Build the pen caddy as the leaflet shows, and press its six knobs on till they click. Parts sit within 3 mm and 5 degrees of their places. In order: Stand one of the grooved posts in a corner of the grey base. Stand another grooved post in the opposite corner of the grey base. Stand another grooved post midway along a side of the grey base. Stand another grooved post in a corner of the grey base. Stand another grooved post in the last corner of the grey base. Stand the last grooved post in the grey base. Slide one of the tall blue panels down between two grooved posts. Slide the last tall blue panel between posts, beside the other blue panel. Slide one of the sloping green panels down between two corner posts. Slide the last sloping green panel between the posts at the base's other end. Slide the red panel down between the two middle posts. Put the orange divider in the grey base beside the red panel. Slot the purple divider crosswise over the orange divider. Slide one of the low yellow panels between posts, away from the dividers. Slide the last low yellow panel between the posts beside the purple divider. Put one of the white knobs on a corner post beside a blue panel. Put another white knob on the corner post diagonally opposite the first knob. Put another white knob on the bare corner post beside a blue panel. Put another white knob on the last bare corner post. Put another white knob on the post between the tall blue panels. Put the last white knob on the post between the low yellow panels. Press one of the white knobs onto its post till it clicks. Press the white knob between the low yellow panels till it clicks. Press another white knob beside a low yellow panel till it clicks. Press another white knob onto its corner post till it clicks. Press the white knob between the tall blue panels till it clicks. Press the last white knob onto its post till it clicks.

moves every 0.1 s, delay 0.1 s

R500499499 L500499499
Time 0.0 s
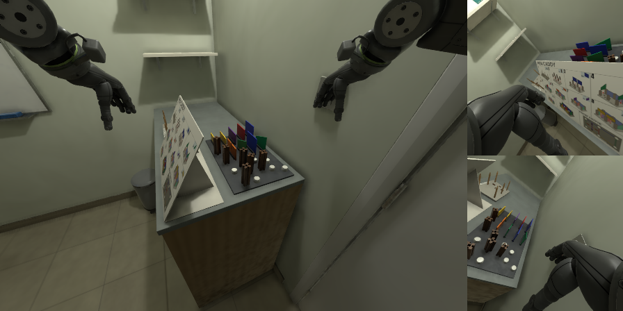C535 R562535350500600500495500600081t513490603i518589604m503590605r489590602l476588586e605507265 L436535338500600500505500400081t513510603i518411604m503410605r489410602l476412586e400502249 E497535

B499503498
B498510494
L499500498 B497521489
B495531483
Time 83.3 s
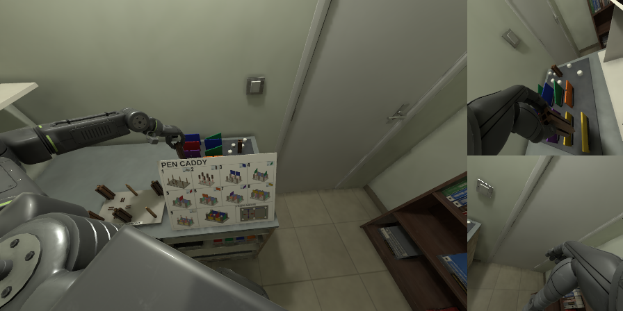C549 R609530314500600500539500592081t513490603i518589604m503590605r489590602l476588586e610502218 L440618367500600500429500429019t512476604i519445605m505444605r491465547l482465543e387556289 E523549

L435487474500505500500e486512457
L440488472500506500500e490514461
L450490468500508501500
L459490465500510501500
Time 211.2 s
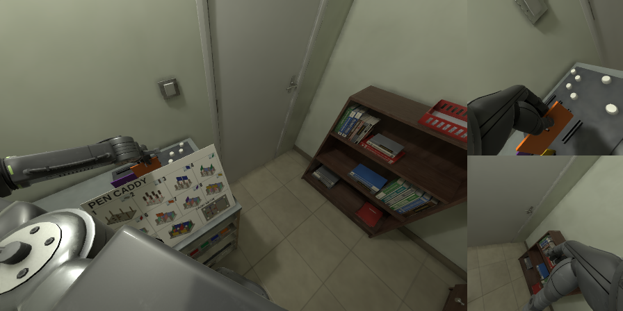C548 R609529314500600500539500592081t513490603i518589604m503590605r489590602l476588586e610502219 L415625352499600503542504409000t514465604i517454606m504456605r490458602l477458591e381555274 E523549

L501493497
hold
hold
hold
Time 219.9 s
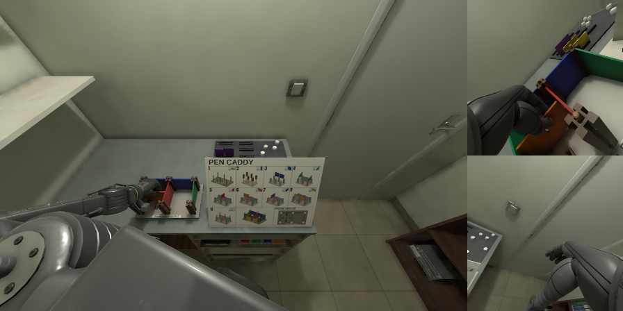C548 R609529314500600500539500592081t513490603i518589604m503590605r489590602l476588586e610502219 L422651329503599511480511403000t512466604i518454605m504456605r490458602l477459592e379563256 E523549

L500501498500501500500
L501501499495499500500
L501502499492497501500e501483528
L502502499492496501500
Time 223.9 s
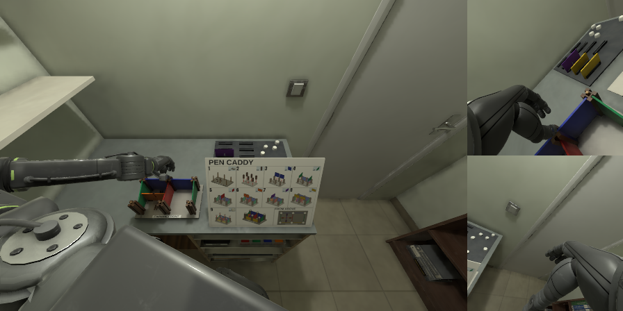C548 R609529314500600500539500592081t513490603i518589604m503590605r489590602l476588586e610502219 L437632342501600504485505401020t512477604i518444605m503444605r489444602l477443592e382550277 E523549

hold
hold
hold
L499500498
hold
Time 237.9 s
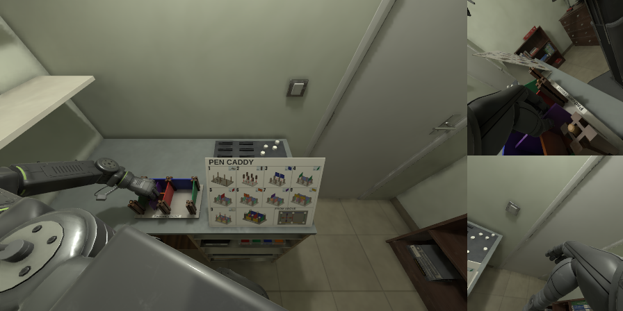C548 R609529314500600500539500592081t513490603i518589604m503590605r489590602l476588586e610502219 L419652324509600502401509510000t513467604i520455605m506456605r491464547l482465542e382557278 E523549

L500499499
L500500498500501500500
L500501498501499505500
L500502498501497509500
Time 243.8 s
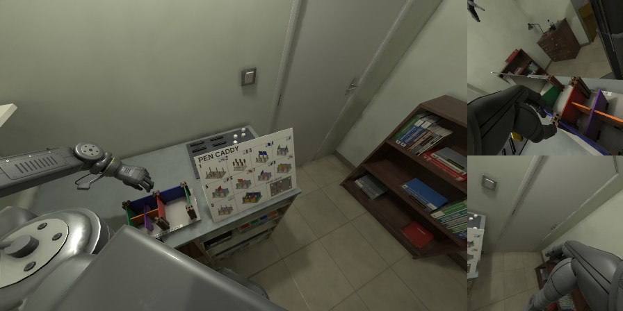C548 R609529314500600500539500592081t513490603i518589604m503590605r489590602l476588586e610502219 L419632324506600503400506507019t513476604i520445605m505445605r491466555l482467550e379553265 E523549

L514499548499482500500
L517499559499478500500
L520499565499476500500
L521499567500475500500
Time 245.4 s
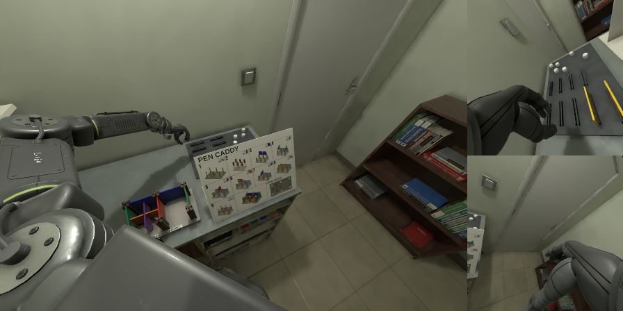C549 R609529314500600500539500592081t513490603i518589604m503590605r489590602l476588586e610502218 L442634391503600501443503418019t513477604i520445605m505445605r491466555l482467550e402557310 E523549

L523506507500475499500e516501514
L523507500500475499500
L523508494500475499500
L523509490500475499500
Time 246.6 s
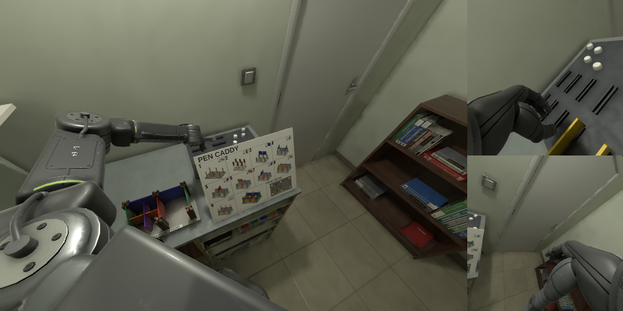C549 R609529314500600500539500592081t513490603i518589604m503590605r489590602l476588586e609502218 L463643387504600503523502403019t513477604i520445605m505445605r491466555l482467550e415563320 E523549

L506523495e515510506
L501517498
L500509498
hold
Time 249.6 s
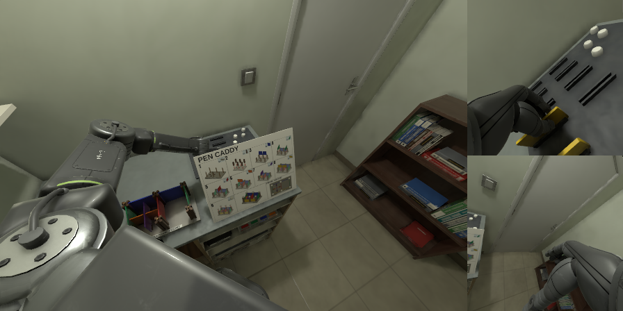C549 R609529313500600500539500592081t513490603i518589604m503590605r489590602l476588586e609502218 L466658385505600502533501406002t512469605i521454606m505454606r491466555l482467550e423571323 E523549

L500497499t501490496i498504497m500503497r500500498l501500499
L500488499t502485494i498506497m499504496l501500498
L500476498t501487494m499505497r500500497
L499460495501504500500t501487495i498508497m499507497l501500498e483478496
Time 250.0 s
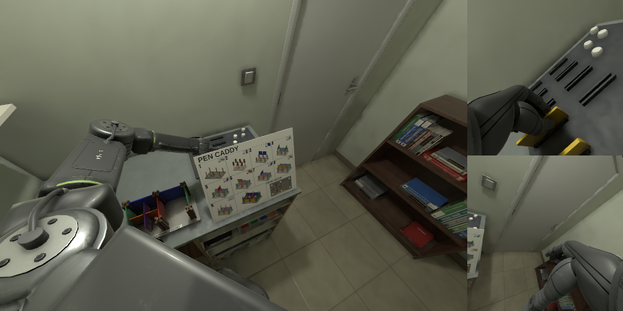C549 R609529313500600500539500592081t513490603i518589604m503590605r489590602l476588586e609502218 L466658385505600502533501406000t513467604i520455605m506455605r491466554l482467549e423570323 E523549

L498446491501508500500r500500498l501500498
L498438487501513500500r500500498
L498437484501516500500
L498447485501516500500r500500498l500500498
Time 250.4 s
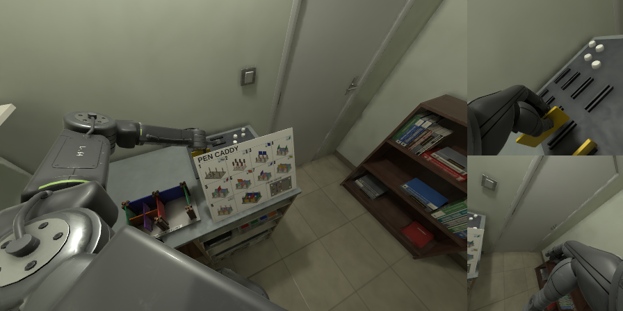C549 R609529313500600500539500592081t513490603i518589604m503590605r489590602l476588586e609502218 L466642383505600503527502404000t512467604i520455605m505455605r492466552l483467546e415562320 E523549

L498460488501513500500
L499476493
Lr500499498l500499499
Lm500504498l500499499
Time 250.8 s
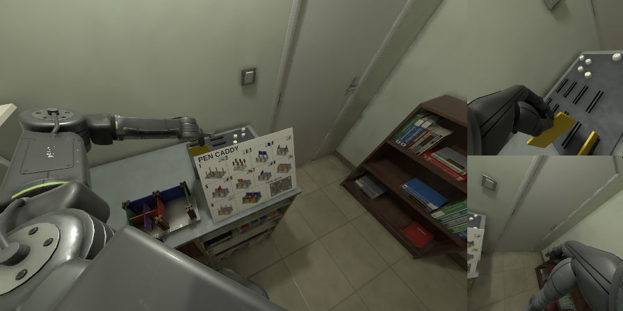C548 R609529314500600500539500592081t513490603i518589604m503590605r489590602l476588586e610502219 L465628380505600504512503401000t512463603i519458604m505458604r492466550l482467545e407557315 E523549

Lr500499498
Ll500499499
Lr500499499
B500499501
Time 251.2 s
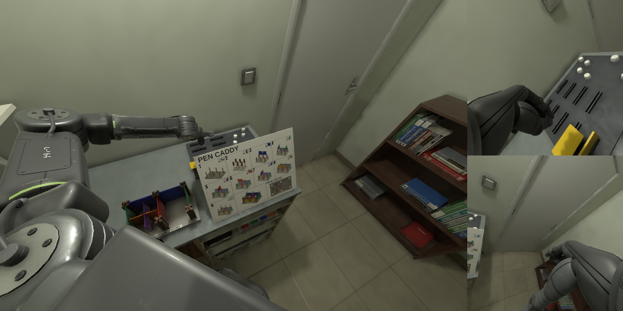C549 R609529314500600500539500592081t513490603i518589604m503590605r489590602l476588586e609502218 L465627379505600504511503401000t513463603i519458604m505458604r492465548l482466544e406557314 E523549

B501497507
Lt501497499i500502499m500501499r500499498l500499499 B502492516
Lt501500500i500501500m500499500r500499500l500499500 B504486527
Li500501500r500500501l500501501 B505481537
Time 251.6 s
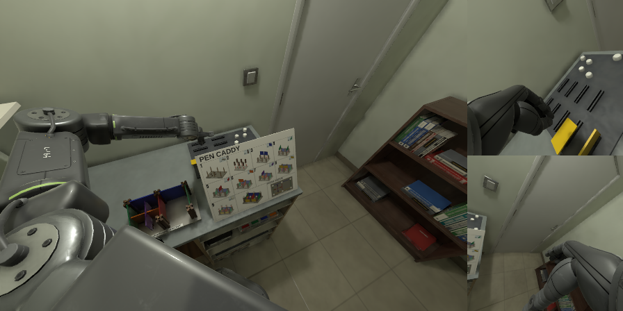C549 R609529314500600500539500592081t513490603i518589604m503590605r489590602l476588586e610502218 L465627379505600504511503401000t513463603i519457604m505458604r492464547l482465543e407557314 E523549

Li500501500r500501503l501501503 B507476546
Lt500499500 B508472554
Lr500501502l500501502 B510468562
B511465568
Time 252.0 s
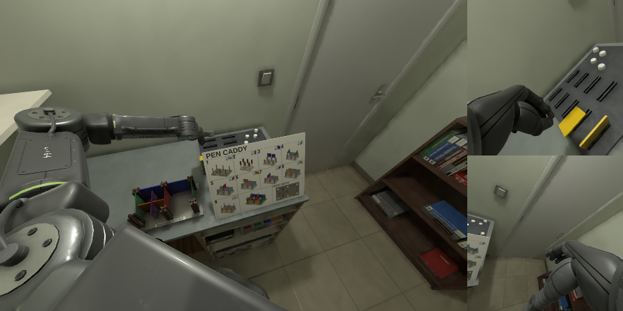C549 R610529314500600500539500592081t513490603i518589604m503590605r489590602l476588586e610502219 L466627379505600504511503401000t513464603i520457605m505457604r492465549l482466545e407557314 E523549

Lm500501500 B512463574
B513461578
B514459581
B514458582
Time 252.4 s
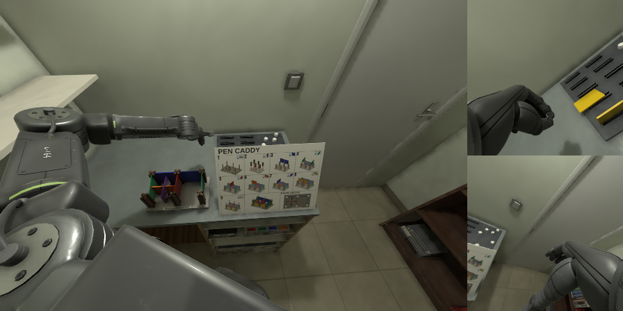C548 R609529314500600500539500592081t513490603i518589604m503590605r489590602l476588586e610502219 L465627380505600504511503401000t513465604i520457605m505457604r492465550l482467546e406557315 E523549

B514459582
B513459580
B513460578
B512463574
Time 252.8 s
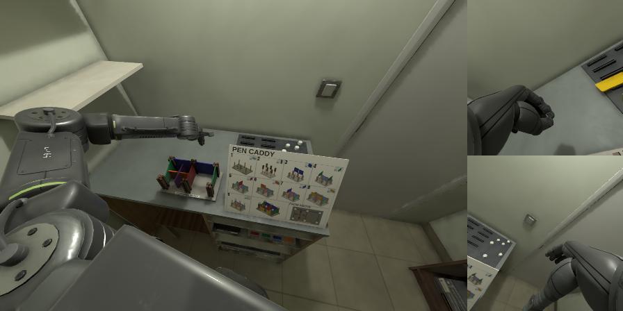C548 R609529314500600500539500592081t513490603i518589604m503590605r489590602l476588586e609502219 L465627380505600504511503401000t513465604i520457605m505457604r492465550l482467546e406557315 E523549

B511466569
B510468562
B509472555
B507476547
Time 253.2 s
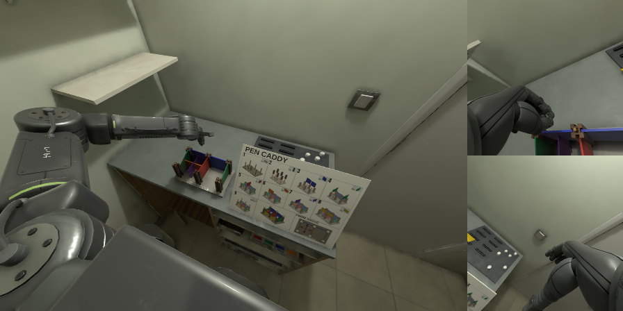C549 R609529314500600500539500592081t513490603i518589604m503590605r489590602l476588586e609502219 L465627379505600504511503401000t513465604i520457605m505457605r492465550l482467546e406557314 E523549

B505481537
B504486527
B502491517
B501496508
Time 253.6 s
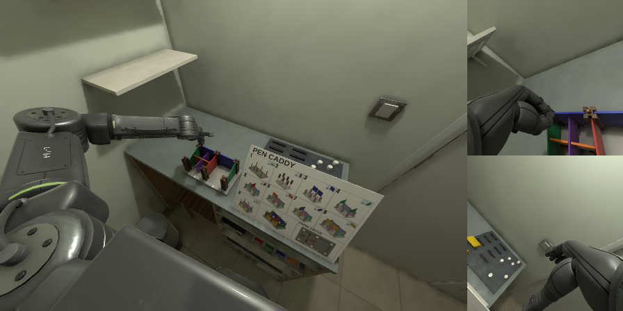C549 R609529313500600500539500592081t513490603i518589604m503590605r489590602l476588586e609502218 L465627379505600504511503401000t513465604i520457605m505457605r492465550l482467546e405557314 E523549

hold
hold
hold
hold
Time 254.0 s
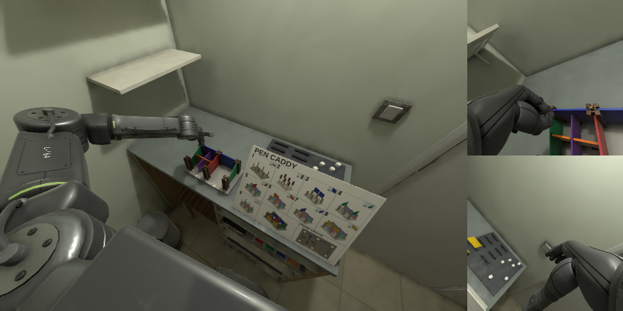C549 R609529313500600500539500592081t513490603i518589604m503590605r489590602l476588586e610502218 L465627379505600504511503401000t513465604i520457605m505457605r492465550l482467546e406557314 E523549

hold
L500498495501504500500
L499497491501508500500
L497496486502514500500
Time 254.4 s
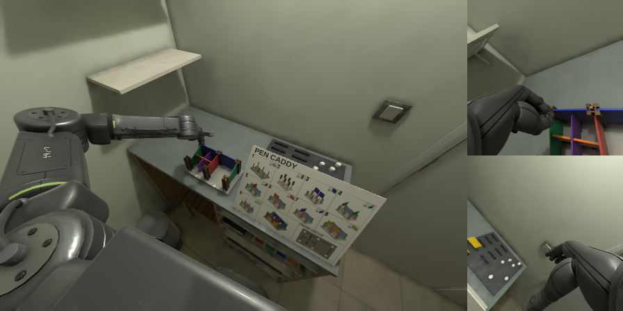C549 R609529314500600500539500592081t513490603i518589604m503590605r489590602l476588586e609502218 L465627379505600504510503401000t513465604i520457605m505457605r492465550l482467546e406557314 E523549

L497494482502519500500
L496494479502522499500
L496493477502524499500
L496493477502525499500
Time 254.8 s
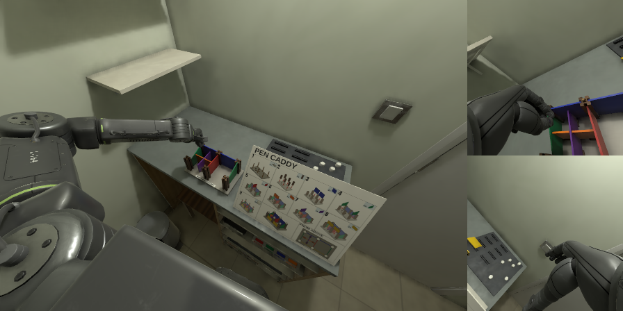C549 R609529313500600500539500592081t513490603i518589604m503590605r489590602l476588586e610502218 L465626374506600505492505400000t513465604i520457605m505457605r492465550l482467546e400556309 E523549

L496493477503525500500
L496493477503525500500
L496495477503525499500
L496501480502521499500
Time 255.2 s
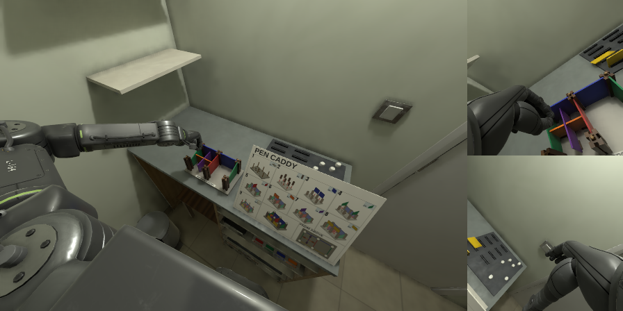C549 R609529314500600500539500592081t513490603i518589604m503590605r489590602l476588586e610502219 L463624367508600506464508407000t513465604i520457605m505457605r492465550l482467546e394556301 E523549

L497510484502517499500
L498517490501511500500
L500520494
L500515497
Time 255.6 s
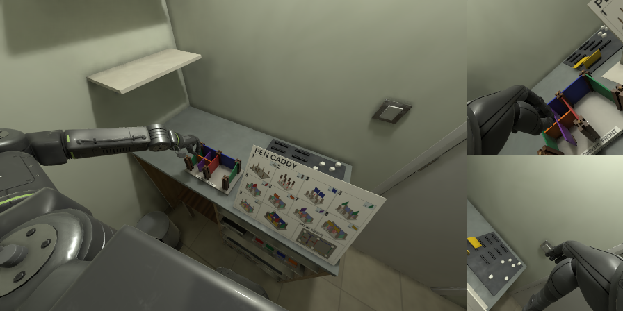C548 R609529314500600500539500592081t513490603i518589604m503590605r489590602l476588586e610502219 L462626362510599506445511417000t513465604i520457605m505457604r492465550l482467546e391556297 E523549

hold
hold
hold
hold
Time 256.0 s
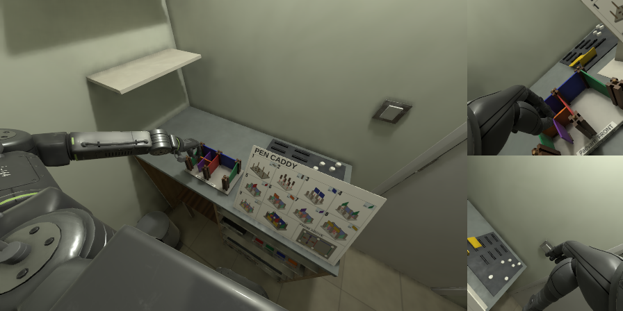C549 R609529314500600500539500592081t513490603i518589604m503590605r489590602l476588586e610502218 L462630361509599506444510418000t513465604i520457605m505457604r492465550l482467546e391557297 E523549

hold
L509500504499500499500t500499500i499500500m500499500r500500501l501500501
L520500510498500498500t500505500i500495500m500495500r500500502
L535500519497500496500t500510501i500490501m500490501r500501504l501501503e526499534
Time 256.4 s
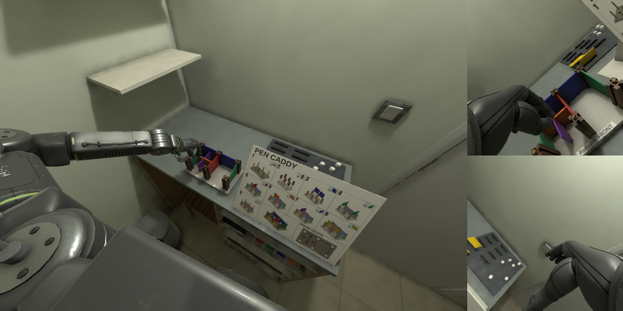C548 R609529314500600500539500592081t513490603i518589604m503590605r489590602l476588586e610502219 L463630362510599506444510418000t513465604i520457605m505457605r492465550l482467546e392557298 E523549

L548499526496499495500t500512501i501489500m500489501r500501504l500501503
L557498531495499494500i500491500l500500503
L561499533495499493500l500500501
L563498534495500493500l500500501
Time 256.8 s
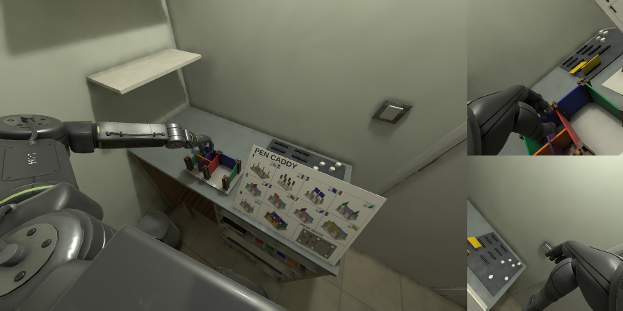C549 R609529314500600500539500592081t513490603i518589604m503590605r489590602l476588586e610502219 L476630369515599501445509417017t513475605i520446605m505446605r492466555l482467549e402557310 E523549

L563498534495500493500
L563498534495500493500e564501537
L564499534495499493500
L563500532495499492500
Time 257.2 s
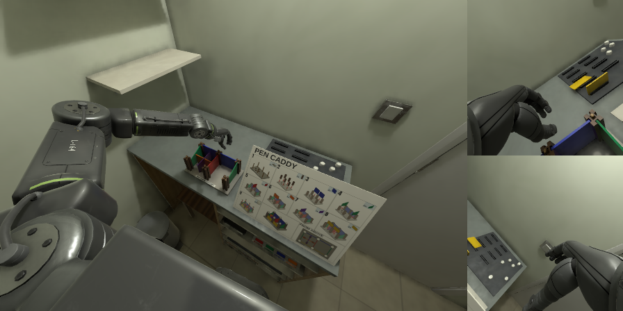C549 R609529313500600500539500592081t513490603i518589604m503590605r489590602l476588586e609502218 L497630380522597494445507417020t513477605i520444605m505445606r492466555l482467550e419557323 E523549

L562502527495499492500
L560506516494499491500
L557510505493499490500
L554515491492499489500
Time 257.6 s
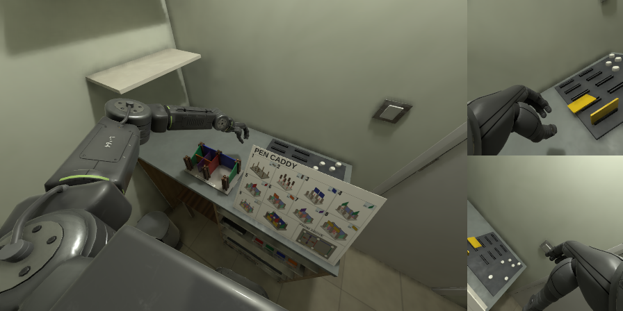C549 R609529313500600500539500592081t513490603i518589604m503590605r489590602l476588586e609502218 L517630390530595488446506416020t513477605i520444605m505445606r492466555l482467550e439562330 E523549

L551520479491499488500
L549525468491499487500e529528496
L546528461490499487500e525528494
L541531461491499488500
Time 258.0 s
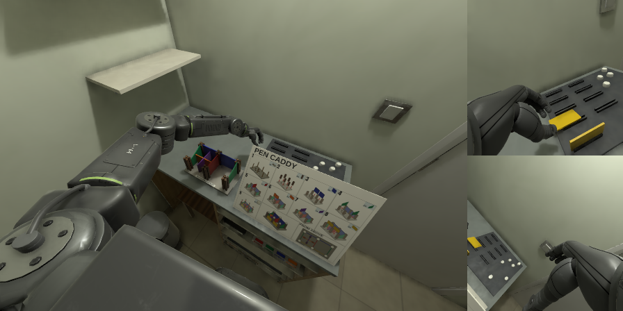C549 R609529313500600500539500592081t513490603i518589604m503590605r489590602l476588586e609502218 L535636385542588479448504415020t513477605i520444605m505445606r492466555l482467550e451571330 E523549

L533532465492499490500
L522531476495499493500
L511527487
L503518494499500498500
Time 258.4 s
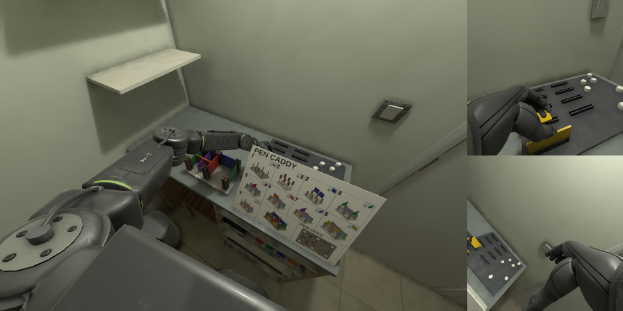C549 R609529313500600500539500592081t513490603i518589604m503590605r489590602l476588586e609502218 L548646374552580471449502414020t513477605i520444605m505445606r492466555l482467550e457581327 E523549

L499510498
hold
hold
hold
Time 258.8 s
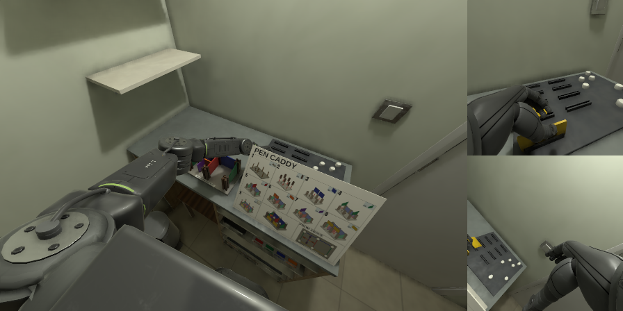C549 R609529313500600500539500592081t513490603i518589604m503590605r489590602l476588586e609502218 L549651373553579470449502414020t513477605i520444605m505445606r492466555l482467550e459586324 E523549

hold
hold
hold
L498498498
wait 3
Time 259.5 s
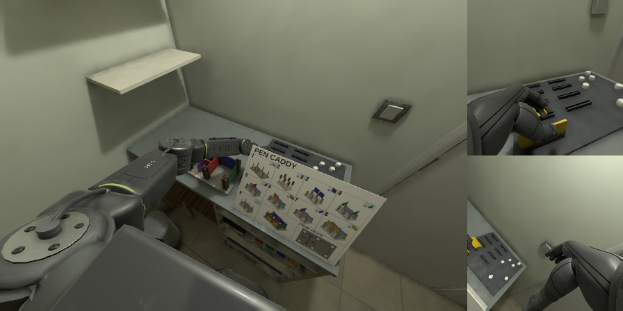C549 R609529313500600500539500592081t513490603i518589604m503590605r489590602l476588586e609502218 L548651373553579470449502414020t513477605i520444605m505445606r492466555l482467550e459586324 E523549

L499503497
L498507496501501500500
L498513496
L498516497
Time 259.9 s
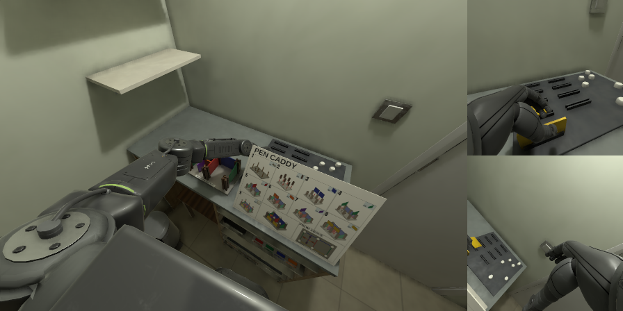C549 R609529313500600500539500592081t513490603i518589604m503590605r489590602l476588586e609502218 L548653372553579470448503414020t513477605i520444605m505445606r492466555l482467550e459587324 E523549

L499515498
L499511498
L499506498
hold
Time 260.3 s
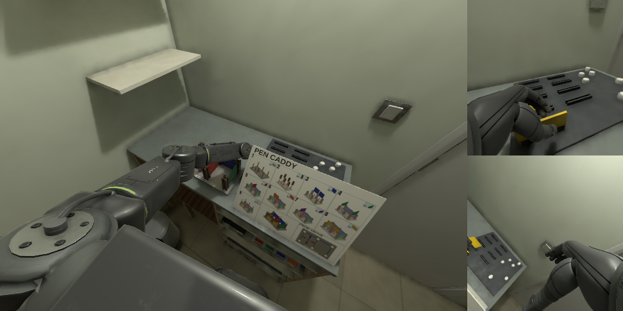C549 R609529313500600500539500592081t513490603i518589604m503590605r489590602l476588586e609502218 L548657372553580471448503415020t513477605i520444605m505445606r492467555l483467549e461591322 E523549

L499503498
Lr499500501
Ll499500502
Lr499499501
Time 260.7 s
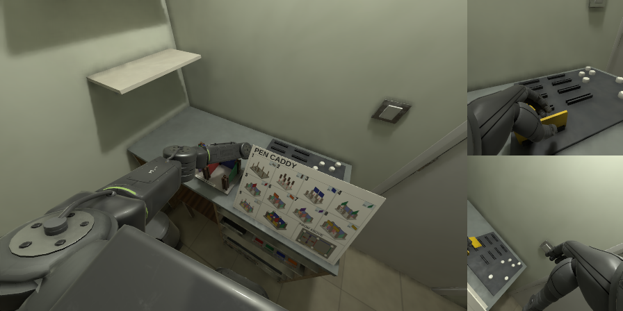C548 R609529314500600500539500592081t513490603i518589604m503590605r489590602l476588586e609502219 L548657373552580471448503415020t513477605i520444605m505445606r492467555l483467549e462592322 E523549

hold
Lr500499501
L499501497r500500502
L499496498
L498494498500500500500
